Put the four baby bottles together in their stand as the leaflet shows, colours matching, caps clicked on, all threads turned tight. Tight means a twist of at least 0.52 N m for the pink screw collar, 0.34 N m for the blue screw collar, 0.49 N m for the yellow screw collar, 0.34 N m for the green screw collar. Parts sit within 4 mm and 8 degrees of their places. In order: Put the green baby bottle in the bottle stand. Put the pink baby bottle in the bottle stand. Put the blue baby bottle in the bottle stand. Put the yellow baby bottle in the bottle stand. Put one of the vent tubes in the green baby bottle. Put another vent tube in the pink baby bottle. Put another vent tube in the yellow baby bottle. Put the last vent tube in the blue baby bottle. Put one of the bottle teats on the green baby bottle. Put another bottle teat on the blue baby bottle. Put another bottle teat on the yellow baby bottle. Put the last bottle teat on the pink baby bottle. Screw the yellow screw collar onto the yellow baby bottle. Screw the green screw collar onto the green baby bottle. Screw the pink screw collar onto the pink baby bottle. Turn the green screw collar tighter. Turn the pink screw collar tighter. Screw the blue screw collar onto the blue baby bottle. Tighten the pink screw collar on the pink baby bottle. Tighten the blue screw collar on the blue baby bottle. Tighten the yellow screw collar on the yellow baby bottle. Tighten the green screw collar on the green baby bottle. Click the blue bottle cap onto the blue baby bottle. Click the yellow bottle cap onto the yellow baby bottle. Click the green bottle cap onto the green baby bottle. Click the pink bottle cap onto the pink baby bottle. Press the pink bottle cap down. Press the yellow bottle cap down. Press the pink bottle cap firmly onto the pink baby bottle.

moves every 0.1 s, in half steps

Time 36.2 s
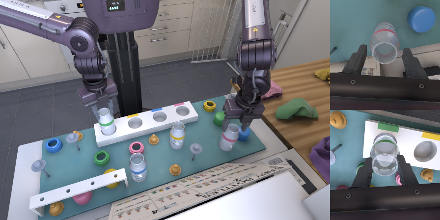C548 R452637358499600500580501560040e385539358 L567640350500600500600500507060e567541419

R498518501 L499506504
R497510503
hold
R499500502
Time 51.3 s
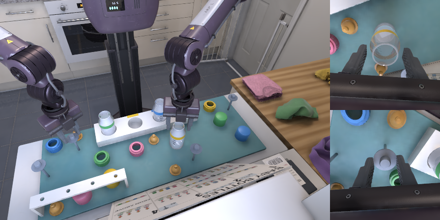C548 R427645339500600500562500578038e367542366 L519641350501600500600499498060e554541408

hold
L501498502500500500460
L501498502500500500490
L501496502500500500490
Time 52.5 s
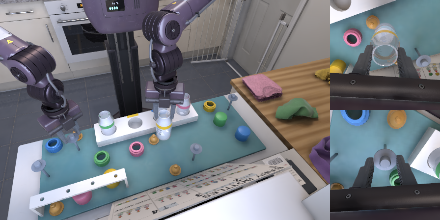C548 R427646339500600500562500578038e367542366 L503626351501600500600499498040e547533406

L418492553e468484489
L418498561e472496488
L420504560e471506485
L426508553e469508485
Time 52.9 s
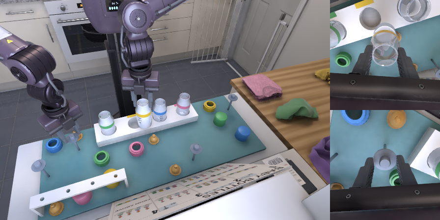C548 R427645340500600500562500578038e367542366 L485626363501600499600499498040e541531404

L450512535
L474514517
L489516509
L496514507
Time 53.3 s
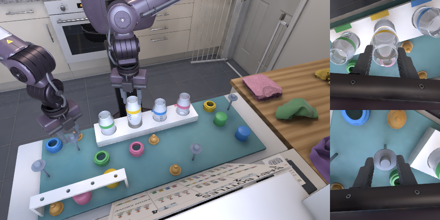C548 R427645339500600500562500578038e367542366 L477629368501600500600499498040e537533402

hold
L501500504
hold
hold
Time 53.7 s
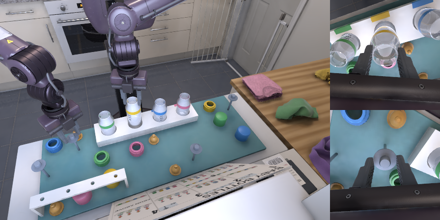C548 R427645339500600500562500578038e367542366 L476630368501600500600499498040e537534401

L501510502
L501522502
L501534502
L501540502499500502500
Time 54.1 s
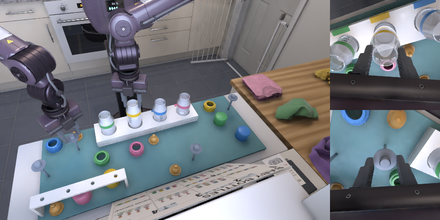C548 R427645339500600500562500578038e367542366 L477635368501600500600499497040e536537400

L501534502
L503520503
L501506502
hold
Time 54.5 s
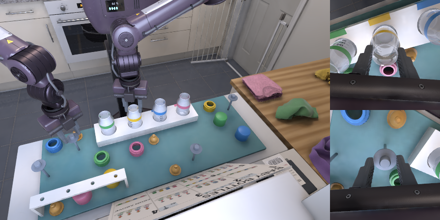C548 R427645339500600500562500578038e367542366 L477640368500600500600500497040e536540400

hold
R501498502500500500463 L501500502500500500513
hold
hold
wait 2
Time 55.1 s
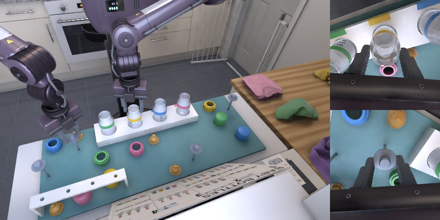C548 R427645339500600500562500578029e367542366 L477640368500600500600500497053e536540400

hold
hold
hold
R501492502 L501492502
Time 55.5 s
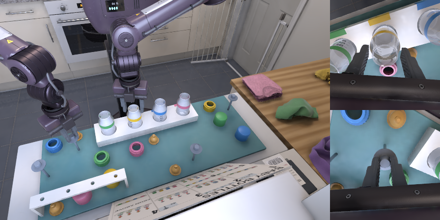C548 R427645339500600500562500578017e367542366 L477640368500600500600500497053e536540400

R503482505 L501478502
R508470509 L506468500
R513458512 L512466495e505476506
R520448516 L526472489
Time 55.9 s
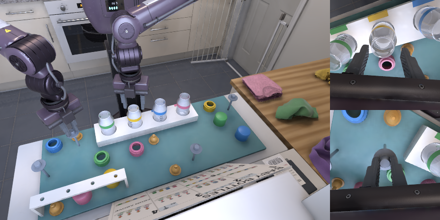C548 R429638341500600500562500578017e366540367 L478633367500600500600500497053e538536401

R529442523 L542482479
R536440527 L562490466
R539438530e523468494 L577496456
R539440530e524454497 L585500450
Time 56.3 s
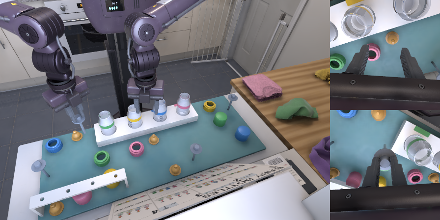C548 R437625346500600500562500578017e369535367 L493632358500600500600500498053e544535404

R537438530e530450498 L588502449
R539442532e531448501 L588502449
R539450532e531454501 L587504450
R537462530 L587504450
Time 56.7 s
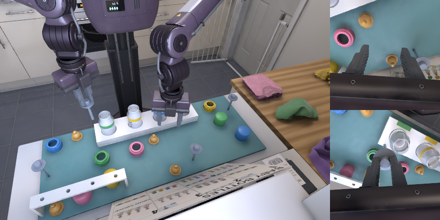C548 R445613353500600500562500578017e375524367 L512633346500600500600500497053e548535406

R537476530 L587504450
R532490526 L583504451e486510490
R524502519 L578508454e479514486
R516506515 L560510465e479518486
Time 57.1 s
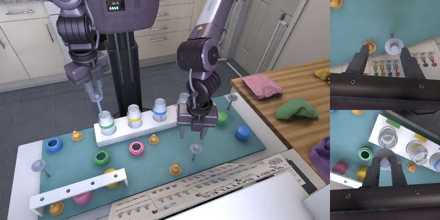C548 R451612357500600500562500578017e380521365 L530635335500600500600500498053e546537405

R509504511 L534516483
R506502508 L517516492
L509514498
L504510501
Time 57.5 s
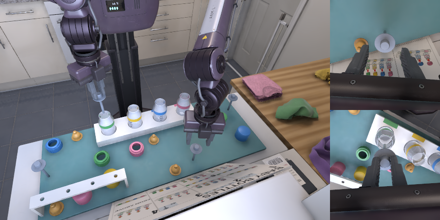C548 R452613358500600500562500578017e382522365 L534638333500600500600500497053e545540403

hold
hold
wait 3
R499498502 L499496504
hold
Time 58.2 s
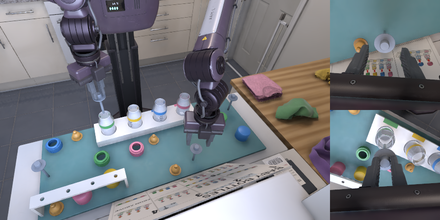C548 R452613358500600500562500578017e382522365 L534638333500600500600500497053e545540403

L499498504
R499500504
hold
L501500504500500500485
R501508502 L501508504
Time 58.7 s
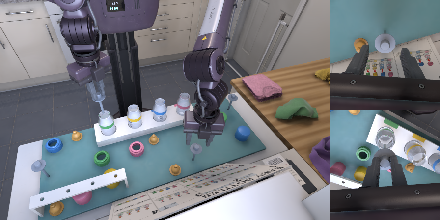C548 R452613358500600500562500578017e382522365 L534639333500600500600500498053e545540403

R501520504 L501516504
R501536504 L501524502
R499548504 L499528502e494534492
R499558502 L499522504
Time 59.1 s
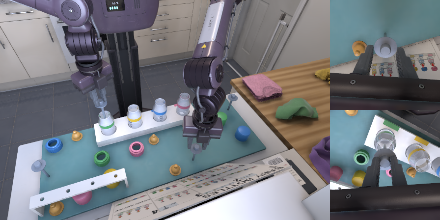C548 R452622358500600500562500578017e383525363 L533644333500600500600500497038e544545402

R501560502 L503514505
R501554504
R499544504e513518491
R499530504
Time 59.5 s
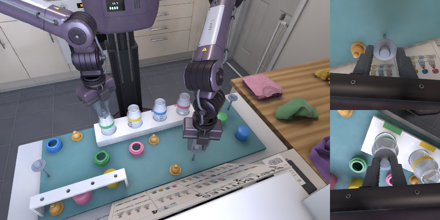C548 R452634359500600500562500578017e386531360 L534646333500600500600500497038e544546402

R501514502
R501504502
hold
R499500502 L499500504
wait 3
R499500502500500500521 L501498504500500500462
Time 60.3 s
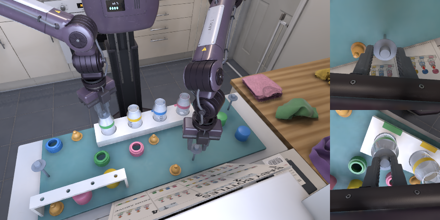C548 R452635359500600500562500578017e386531360 L534646333500600500600500498038e544546402

hold
hold
hold
hold
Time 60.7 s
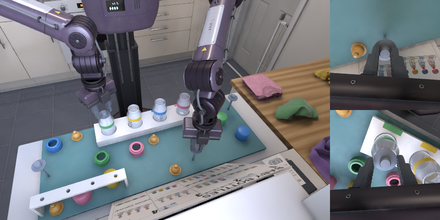C548 R452635358500600500562500578038e386532360 L534646333500600500600500497018e544546402

hold
R499490502 L500492506
R498478499 L499478510
R493472496 L496466520
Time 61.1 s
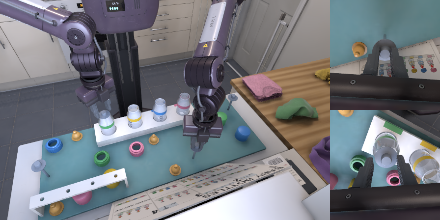C548 R451632358500600500562500578038e385531360 L533643334500600500600500497018e546545403

R488472490 L496458534
R476478476 L494452555
R456488458 L491446574e552456542
R440498441 L487442588
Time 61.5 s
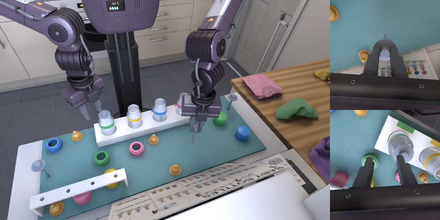C548 R444629350500600500562500578038e379530363 L532632347500600499600500498018e556536411

R433504430e462506516 L484440591
R428510425e466506515 L486442592
R427510422 L486444590e534460554
R426510424e475526507 L488444592e526452555
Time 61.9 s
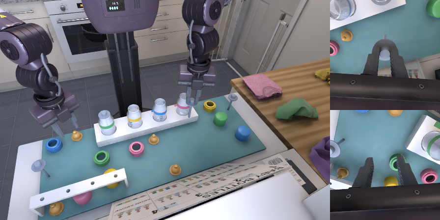C548 R428631333500600501562499578038e370531367 L528619367500600499600500497018e567527424

R426510424 L488444592e526458560
R428514427 L487454586e517460555
R435514431e501518496 L490470576e512470545
R447516445e502524492 L494488557e511488528
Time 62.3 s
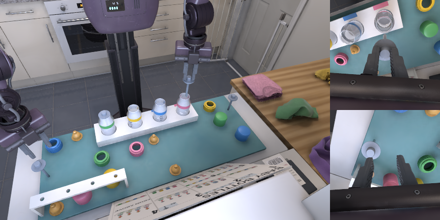C548 R413634317500600501562499578038e367536368 L526611384500600499600499497018e572519437

R468520466 L497502532e505500510
R486518483 L498508514
R493516494 L500510508
R498510499 L500508508
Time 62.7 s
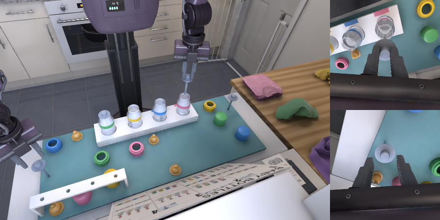C548 R410639313500600501562499578038e367539367 L525612387500600500600500498018e573519439

hold
hold
hold
hold
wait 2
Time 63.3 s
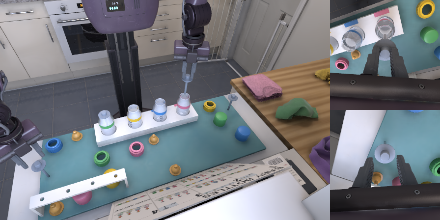C548 R410639313500600500562500578038e367540367 L525613387500600500600500498018e573519439

L501500502
hold
L501500502
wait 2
R499504502 L501508504
R499514502 L501520504
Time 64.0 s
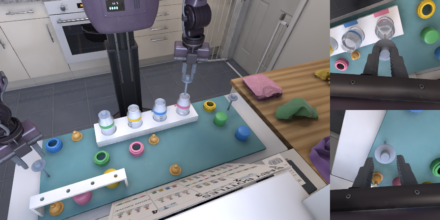C548 R410640313500600500562500578038e367540366 L525614387500600500600500498018e573520439

R501524502 L501536502
R501528502e504526493 L501550502
R501520502 L501558502
R499512504 L501562502
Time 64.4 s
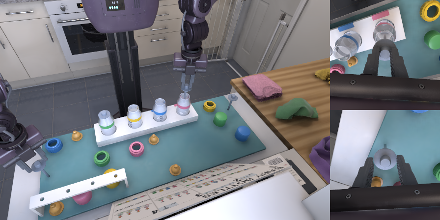C548 R410645313500600500562500578038e368544366 L525626387500600500600500497018e573524435

R501504502 L499556502
L501544504
L501528504
L501516502e496504493
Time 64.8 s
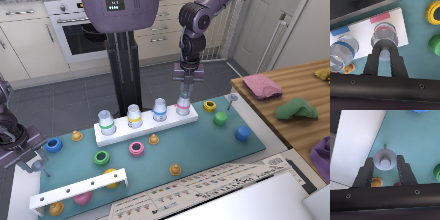C548 R410646313500600500562500578038e368544365 L525635387500600500600500497018e573530432

hold
hold
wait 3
R501498502500500500462 L501500502500500500520
hold
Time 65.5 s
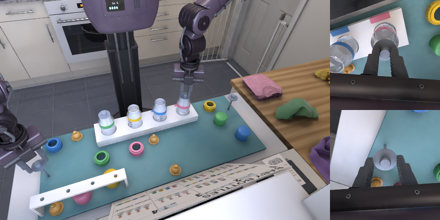C548 R410646313500600500562500578038e368544365 L526635387500600500600500497018e573530432

hold
hold
hold
hold
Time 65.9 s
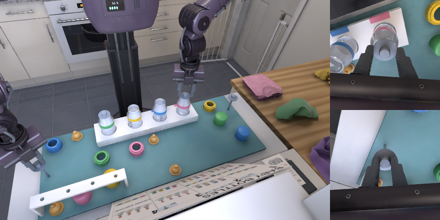C548 R410646313500600500562500578018e368544365 L526635387500600500600500497038e573530431

hold
hold
R503490505 L501494502
R506478508 L503486503
R513470514 L505478504
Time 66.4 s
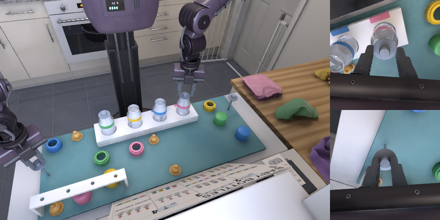C548 R410644313500600500562500578018e367543366 L526634387500600500600500497038e573529432

R523468521 L509474505
R541466531 L517478507
R562464545 L522484509
R576462553e524480488 L533490510
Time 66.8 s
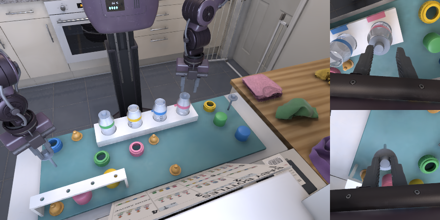C548 R419637320500600500562500578018e367541366 L529629388500600500600500497038e575527436

R580462555 L547494512
R582462555500500500500 L558498515
R582462553e545474482 L564504517e521504544
R580464553e553462482 L566508517
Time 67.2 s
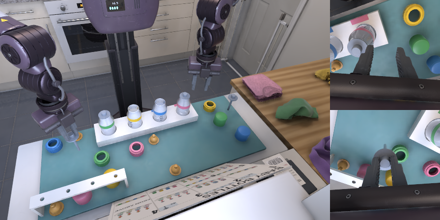C548 R437628331500600500562500578018e374536363 L541629391500600500600500497038e580528446

R580464555e555468483 L566506517e521522544
R580464555e558468486 L566508517e521532544
R577462556e564462489 L566510517
R575462557e562464493 L566508515
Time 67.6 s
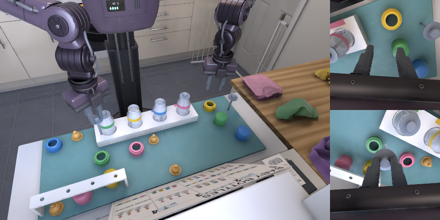C548 R455620343500600500562500578018e386528361 L556631394500600500600500497038e584533456

R571464562e565458500 L566506517
R566464567e564464502 L564506517
R563464570e558472502 L564508517e509522528
R551472567 L556510514e506526521
